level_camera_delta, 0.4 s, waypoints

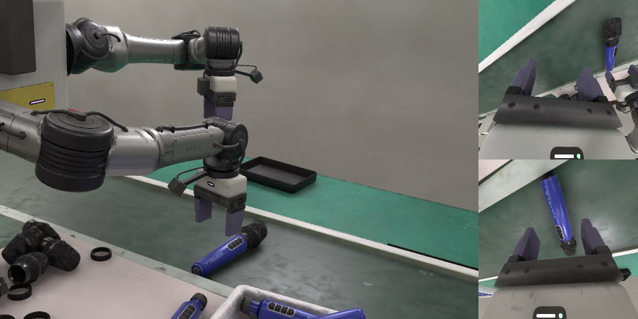R -9 491 1045, 0 100 0, -74 0 67, 72. L -29 348 1307, 0 100 0, 35 0 -94, 72. Camera 581, 2 32 95, 100 -7 0

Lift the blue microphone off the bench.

R501517501500488500500 L500500499500526500500
